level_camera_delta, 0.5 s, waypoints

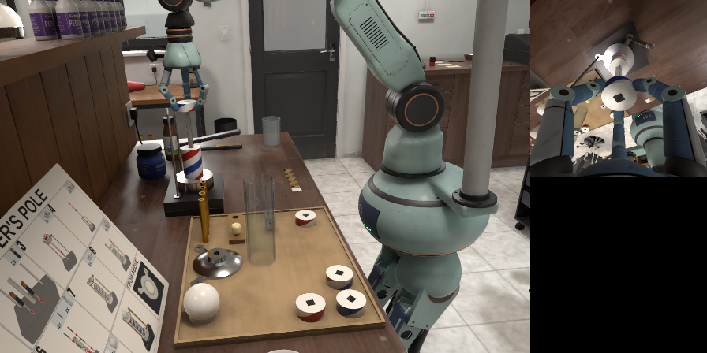R -205 222 1022, -1 100 0, 81 1 59, 44, tips 0 -29 147, 26 15 146, -26 15 146. Base. Camera 494, -1 39 92, 100 3 0

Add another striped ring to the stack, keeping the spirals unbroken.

R500523500500500500486t500514495i484490493m517491493 B500500500
